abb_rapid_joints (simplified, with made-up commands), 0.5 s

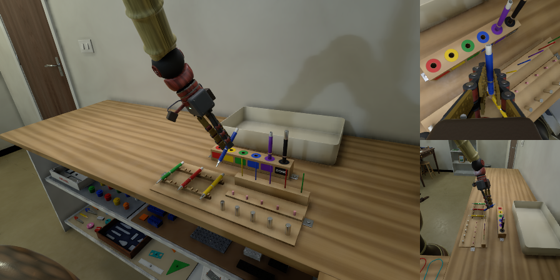R joints -9 32 33 80 -53 37 93, 696 -34 121, 21 -46 -86, -67 -71 21, 11. Torso joints 293. Base. Camera 100 -235 436, 83 35 -44, 36 -93 -7
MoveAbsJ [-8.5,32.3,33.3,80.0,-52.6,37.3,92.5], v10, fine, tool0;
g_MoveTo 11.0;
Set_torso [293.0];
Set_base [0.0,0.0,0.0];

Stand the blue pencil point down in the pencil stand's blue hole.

MoveAbsJ [-12.8,37.7,37.5,71.5,-78.0,56.4,132.4], v150, fine, tool0;
g_MoveTo 0.2;
Set_torso [291.8];
Set_base [0.1,0.0,0.0];
